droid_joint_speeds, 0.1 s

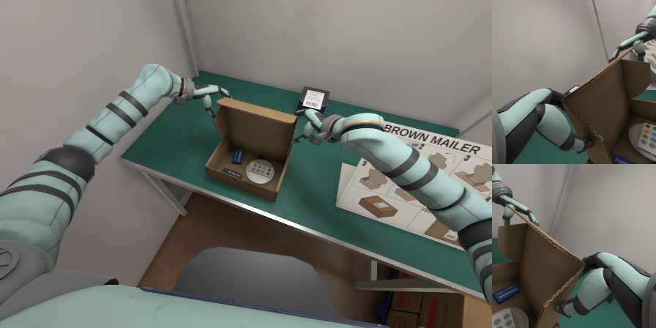R joints 41 45 -39 115 52 -63 78, 511 -77 988, 14 48 -87, 95 17 25, 50, tips 11 7 104, 18 69 105, 4 70 105. L joints 48 45 -31 80 114 -65 3, 569 146 987, -11 -49 -86, -75 61 -25, 50, tips 11 -8 104, 18 -70 106, 4 -70 105. Torso joints 289. Base. Head 7 52. Camera 108 10 1404, 54 8 -84, 13 -99 -1

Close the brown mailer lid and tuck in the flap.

[-0.81, -0.35, 0.13, 0.68, -1.51, -0.11, 0.51, 0.41, 0.000, 0.000, 0.000, 0.000, 0.000, 0.000, 0.000, 0.000, 0.000, -0.84, 0.20, 0.38, 0.85, -0.30, 0.73, -0.16, 0.39, 0.000, 0.000, 0.000, 0.000, 0.000, 0.000, 0.000, 0.000, 0.000, 0.000, 0.000, 0.000, 0.00, 0.00, 0.00]
